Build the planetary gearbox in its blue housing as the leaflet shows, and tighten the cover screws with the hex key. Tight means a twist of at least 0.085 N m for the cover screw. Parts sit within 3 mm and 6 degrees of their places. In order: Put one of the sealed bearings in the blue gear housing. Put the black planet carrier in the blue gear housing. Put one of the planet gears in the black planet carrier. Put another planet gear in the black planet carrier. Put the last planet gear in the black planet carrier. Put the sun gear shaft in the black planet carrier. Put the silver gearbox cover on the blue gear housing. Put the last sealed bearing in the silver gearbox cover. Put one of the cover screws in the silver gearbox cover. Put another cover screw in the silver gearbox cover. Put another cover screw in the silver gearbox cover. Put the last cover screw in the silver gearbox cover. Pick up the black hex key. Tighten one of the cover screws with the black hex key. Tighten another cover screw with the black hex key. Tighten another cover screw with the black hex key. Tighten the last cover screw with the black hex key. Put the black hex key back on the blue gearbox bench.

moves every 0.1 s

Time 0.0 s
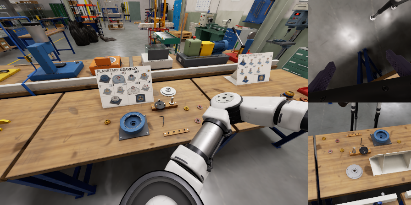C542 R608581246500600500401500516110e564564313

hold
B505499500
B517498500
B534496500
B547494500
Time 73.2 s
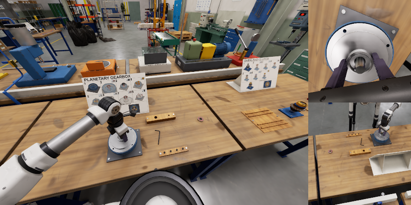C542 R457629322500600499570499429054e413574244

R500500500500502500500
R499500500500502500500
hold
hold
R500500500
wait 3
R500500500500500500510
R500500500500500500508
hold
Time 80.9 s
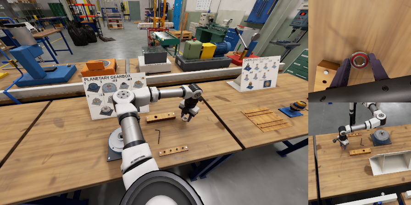C543 R553640362500600500569500427041e469573331

B460502501
B454502501
B458501501
B471501500
hold
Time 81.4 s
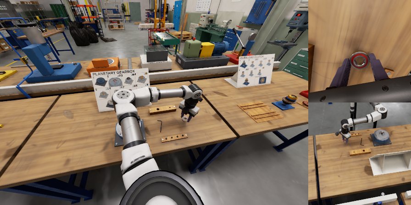C542 R554639363500600500569500427041e469574332

hold
hold
hold
hold
hold
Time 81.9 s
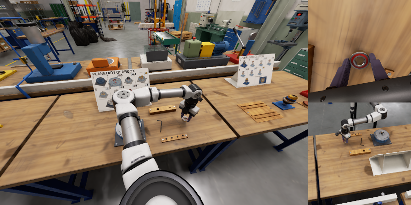C542 R554639363500600500569500427041e469573331

hold
hold
hold
R480493496
R460487492
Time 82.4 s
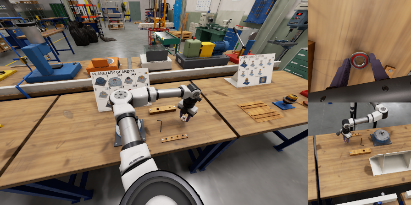C543 R548638361500600500569500427041e467573330

R445482489
R441481488
R440481487
R439482487
R439481488
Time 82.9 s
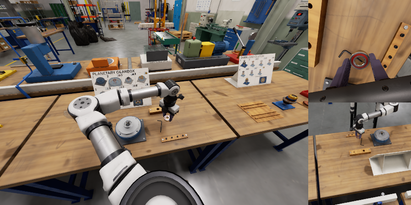C542 R518629355500600500569500427041e442567312

R438481488e459494453
R439481487500500500500e463497451
R439482487
R439482488
R439482488
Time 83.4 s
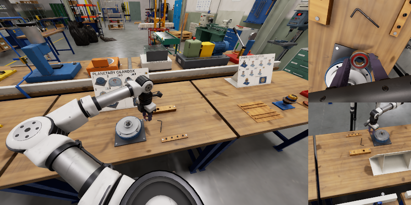C542 R486619348501600500568500427041e423565287

R439484487
R440487487
R450497490
R464507493
R481509496
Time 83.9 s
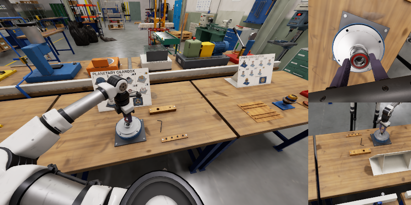C542 R461617343501600500569499427041e416565266

R493505499
hold
R501501500
R501500500
hold
hold
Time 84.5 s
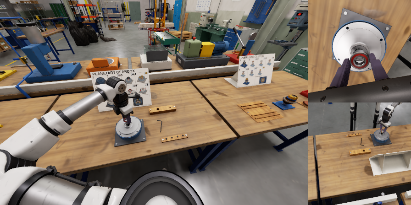C542 R461618342500600500569500427041e416566265

R500501500
R501502500
R501503500
R501504500
R500505500
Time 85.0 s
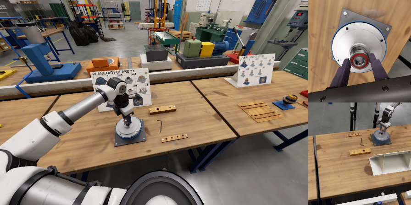C542 R461619342500600500569500427041e416566265

R500505500
R500505500
R500506499
R500506499
R500505500
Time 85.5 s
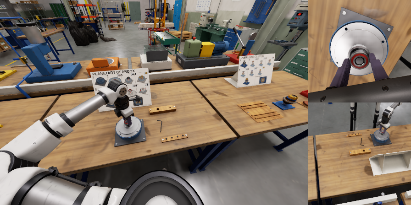C542 R461622342500600500569500427041e415568264

R500505500
R500505500
R500506500
R500506500
R500505500
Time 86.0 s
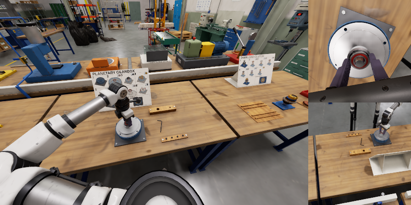C542 R461625343500600500569500427041e415569265

R500505499
hold
R501499500
R501495500
hold
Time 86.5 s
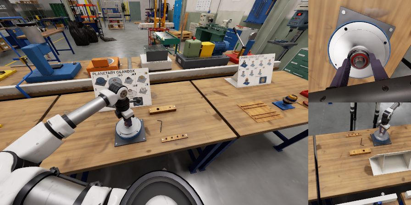C542 R461625343500600500569500427041e415569265

hold
hold
hold
R500492500
R500485500
R500482499
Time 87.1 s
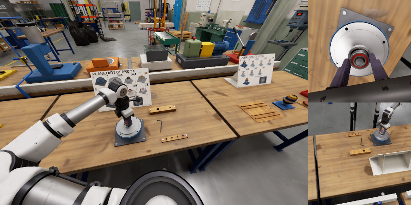C542 R461622343500600500569500427041e415568265

R500484499
R500490500
hold
hold
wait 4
R499501500
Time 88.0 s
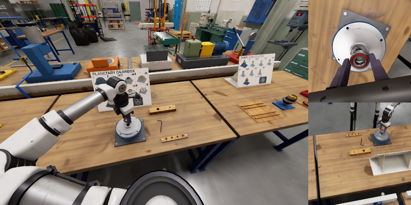C542 R461618342500600500569500427041e416566265

hold
R500500500
hold
hold
R500501500499500501500
R500502500498500502500
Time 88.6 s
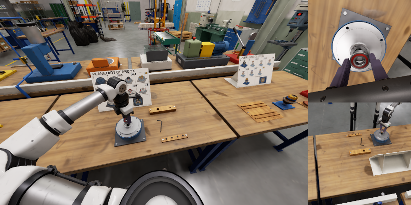C542 R461618343499600499569500427041e416566265

R500504501
R500505500
R500505500
R501505500
R501505500
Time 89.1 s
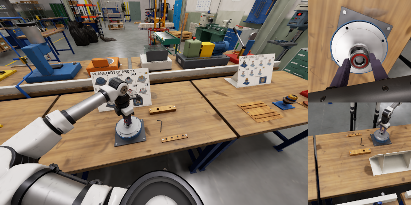C542 R461621343498600498569500427041e416566266

R501505500
R500505500
R500505500
R500506500
R500505500
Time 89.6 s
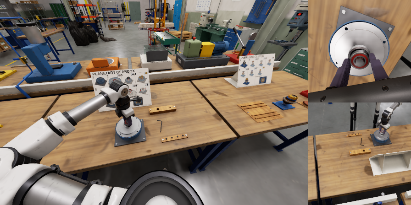C542 R461624343498600498569500427041e416567266

R500505500
R501505500
R501505500
R500504500
R500499500
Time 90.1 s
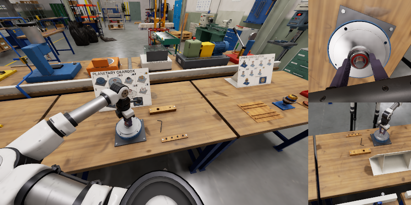C542 R461626343498600498569500427042e416568266

hold
hold
hold
hold
hold
R500492500
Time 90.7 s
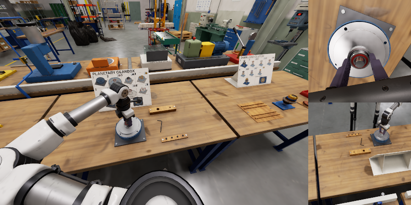C542 R461625343498600498569500427041e416568266

R500486500
R500482499
R500485499
R500490500
hold
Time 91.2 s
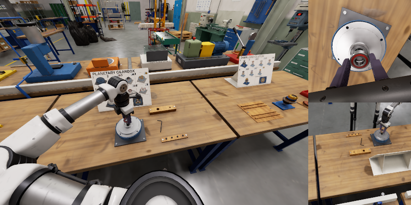C542 R461618343499600498569500427041e416565266

hold
hold
R500501500498500502500
R500501500496500504500
R500502500496500505500
R500504500
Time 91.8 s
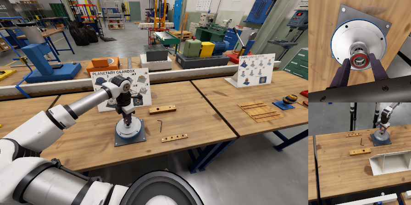C542 R461619343493600494569500427041e417563269

R500505500
R500505500
R500505500
R500505500
R500505500
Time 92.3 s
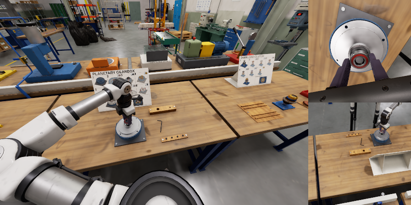C542 R461622343493600494569500427041e417564270

R500505500
R500505500
R500505500
R500504500
hold
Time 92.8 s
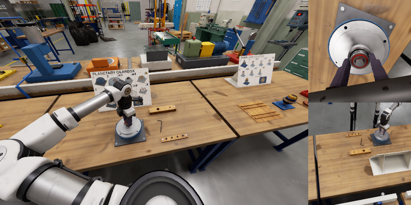C542 R461624343493600494569500427041e417565270

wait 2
R500501500
R500502499
R500503499
R500503500
R500504500
